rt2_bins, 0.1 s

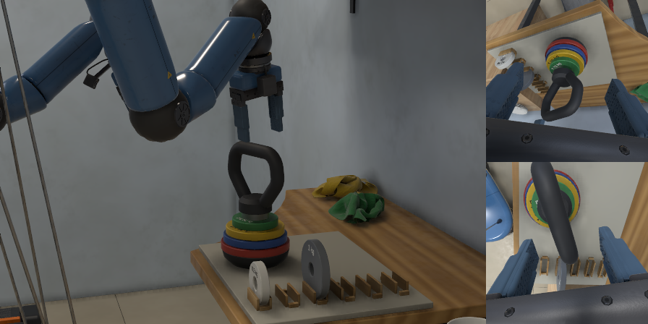R 539 -112 288, 15 3 -99, 97 -19 14, 70. L 439 92 295, 17 -41 -90, 89 45 -3, 94. Base. Camera -609 -1187 580, 70 68 -22, 70 -72 -1

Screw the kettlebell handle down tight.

0 124 111 131 127 124 127 64 128 128 128 128 128 128 0 128 128 128
